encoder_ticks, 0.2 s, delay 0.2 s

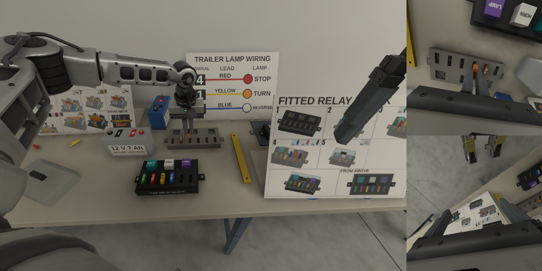R joints 137 44 -98 117 -49 97 -107, 308 -147 326, 0 0 -100, 0 100 0, 110. L joints 100 42 -111 89 -82 76 -113, 497 227 80, 0 0 -100, -39 92 0, 7. Torso joints 430. Base. Camera 118 29 449, 69 25 -68, 35 -94 0
3602,2547,927,3375,1486,3150,827,110,3183,2527,786,3056,1110,2910,763,7,430,0,0,2048

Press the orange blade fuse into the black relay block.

3603,2547,928,3372,1487,3152,827,110,3260,2601,769,3297,1103,2926,922,0,429,0,0,2048
